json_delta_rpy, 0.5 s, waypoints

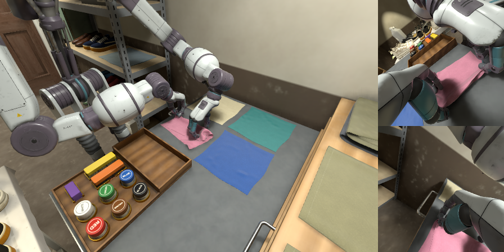R 344 228 34, -1 0 -100, 20 98 0, 0, tips 23 66 148, 30 81 153, 6 65 152. L 509 192 25, 5 9 -99, 31 94 10, 52, tips 21 -22 153, 30 -94 154, 6 -94 154. Base. Camera 804 -412 606, -39 66 -64, 87 50 -2

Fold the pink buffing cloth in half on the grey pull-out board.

{"right": {"position": {"x": -0.4, "y": 0.0, "z": 0.3}, "rotation": {"roll": -0.1, "pitch": 0.4, "yaw": 0.0}, "thumb": {"thumb_x": 0.2, "thumb_y": 5.4, "thumb_z": -2.6}, "index": {"index_x": -0.3, "index_y": -6.2, "index_z": -1.7}, "middle": {"middle_x": 0.1, "middle_y": -1.2, "middle_z": -0.6}}, "left": {"position": {"x": -6.4, "y": -15.1, "z": -2.7}, "thumb": {"thumb_x": -0.2, "thumb_y": -0.2, "thumb_z": 0.0}, "index": {"index_x": -0.6, "index_y": -0.4, "index_z": 0.3}, "middle": {"middle_x": 0.4, "middle_y": 0.2, "middle_z": 0.0}}, "base": {"forward": -0.1, "left": 0.0, "turn_left": 0.0}}
